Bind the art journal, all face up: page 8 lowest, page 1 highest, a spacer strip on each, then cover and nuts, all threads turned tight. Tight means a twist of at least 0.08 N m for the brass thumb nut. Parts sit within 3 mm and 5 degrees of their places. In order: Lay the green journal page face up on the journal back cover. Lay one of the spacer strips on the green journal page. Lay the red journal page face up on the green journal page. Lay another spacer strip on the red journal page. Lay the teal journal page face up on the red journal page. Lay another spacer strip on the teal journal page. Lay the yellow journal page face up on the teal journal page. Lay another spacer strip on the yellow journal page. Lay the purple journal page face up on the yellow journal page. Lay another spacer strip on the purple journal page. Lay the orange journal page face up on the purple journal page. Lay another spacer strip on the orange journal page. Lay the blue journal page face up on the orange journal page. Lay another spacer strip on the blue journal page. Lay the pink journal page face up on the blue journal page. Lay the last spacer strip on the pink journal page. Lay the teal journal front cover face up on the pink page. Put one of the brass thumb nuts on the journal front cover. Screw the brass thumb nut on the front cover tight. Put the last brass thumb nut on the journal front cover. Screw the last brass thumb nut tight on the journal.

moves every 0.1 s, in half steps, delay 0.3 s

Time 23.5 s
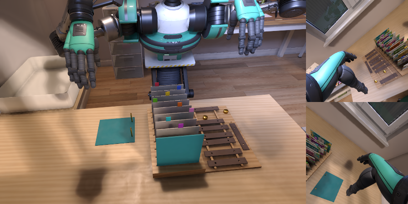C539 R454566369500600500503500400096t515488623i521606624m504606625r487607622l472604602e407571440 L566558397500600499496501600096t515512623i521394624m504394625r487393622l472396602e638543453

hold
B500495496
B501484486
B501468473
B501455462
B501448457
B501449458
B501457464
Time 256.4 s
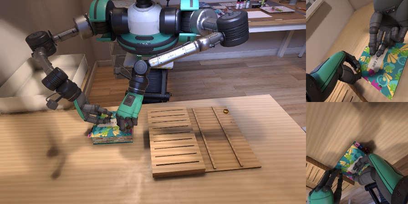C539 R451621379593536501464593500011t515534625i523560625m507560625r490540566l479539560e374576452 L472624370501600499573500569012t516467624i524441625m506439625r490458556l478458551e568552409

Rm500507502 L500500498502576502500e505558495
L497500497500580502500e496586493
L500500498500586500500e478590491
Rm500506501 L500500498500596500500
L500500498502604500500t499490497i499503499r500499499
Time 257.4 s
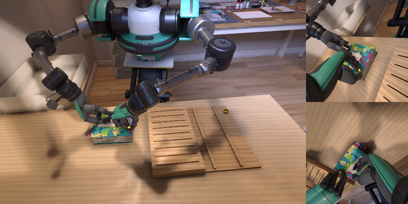C539 R451621379593536501464593500011t515534625i523560625m506560625r490540566l479539560e374576452 L473624370499600499574500433012t516468624i523441625m506440625r490457556l478458551e551573405

L498500498499598496500
L498500500499576496500
L498498500499550496500
L500498498497526497500t497490497
hold
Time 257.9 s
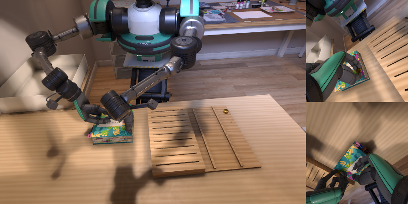C539 R451621379593536501464593500011t515534625i523560625m506560625r490540566l479539560e374576452 L473625370499600500499500400012t516468624i523441625m506441625r490457556l478458551e521570408

hold
Rm501507501
Lt498492498i500502500
Rm501507502 Lt499497499i500501500m500501499
Lt500501500i500499500m500499500
Lt500501500
Lt500501500i500498500m500498500
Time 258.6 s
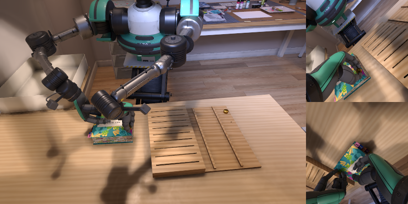C539 R451621379593536501464593500011t515534625i523560625m506560625r490540566l479539560e374576452 L473625370499600500487500401014t515470624i524441625m506441625r490457556l478458551e516570409

L500500498t500501500i500498500m500497500
Li500498500m500498500
Lt500501500
Rm500506501 L500500498500498500500
L500500498500482500500i500498500m500498500r500501502l500501502
L500502498500462500500t499500500i500498500m500497500r500501504l501502503
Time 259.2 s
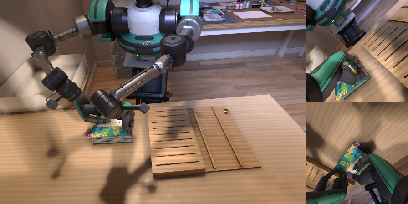C539 R451621379594535501465594500011t515534625i523560625m507560626r490540566l479539560e374576452 L473625370500600499487499401019t516472624i524438625m506438625r490457556l478458551e516570409

L502502498500434500500i500498500r500503505l501502505e585502476
Rm500506501 L502502498500410500500r500501506l500501503
L502500500500394502500i500499500r500500504l500500502
L500498500498392502500r500500504l500500502e641506492
L500498500498392502500r500500502
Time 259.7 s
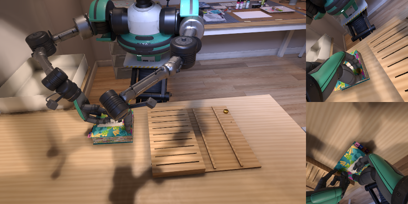C539 R451621379594535501465594500011t515534625i523560625m506560625r490540566l479539560e374577452 L473625370501600499529499404022t515472624i524436625m506435625r490460561l478461556e531571405

L500498500498392502500r500500502l501500502e621488513
L500500500501390504500l501500502
L500500498499392504500r500500501e588466520
L498500500498400502500
L498500500498410502500
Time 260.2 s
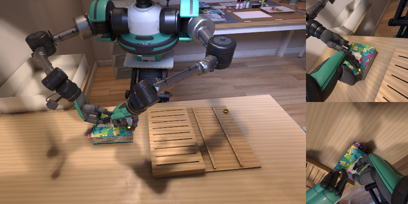C539 R451621379594535501465594500011t515534625i523560625m506560625r490540566l479539560e374577452 L473624370501600499595499468022t515472624i524435625m506435625r490459565l479461558e562570406

Rm501506501 L498500500500416502500
L498500500500418502500
L498500500500418500500
L498500498500414500500
L497500497498406500500
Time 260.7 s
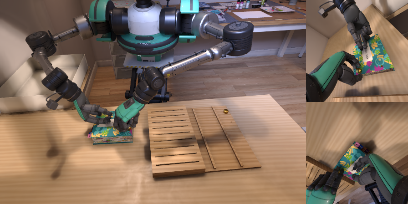C539 R451621379594535501465594500011t515534625i523560625m506560625r490540566l479539560e374577452 L473624370500600499589500545022t515472624i524435625m506435625r490460566l479461559e572558409

L499502496498398500500
L500502498498392500500
Rm500507501 L500502498500390500500e416504481
L498500498500390498500
L500500498500392498500
